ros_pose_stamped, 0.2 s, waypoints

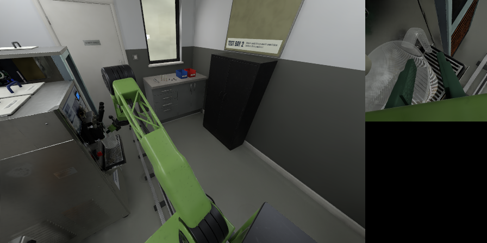R 1056 103 55, 59 50 -64, 59 -80 -8, 37. Base. Camera 7 138 762, 61 -52 -59, -65 -76 0
pose: {position: {x: 1.0559, y: 0.1028, z: 0.0548}, orientation: {x: -0.864, y: -0.268, z: -0.391, w: 0.167}}
gripper: {position: 0.0374}
base: {forward: 0.0000, left: 0.0000, turn_left: 0.000}

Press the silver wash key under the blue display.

pose: {position: {x: 1.0478, y: 0.0957, z: 0.0634}, orientation: {x: -0.864, y: -0.267, z: -0.392, w: 0.168}}
base: {forward: 0.0001, left: 0.0000, turn_left: 0.000}
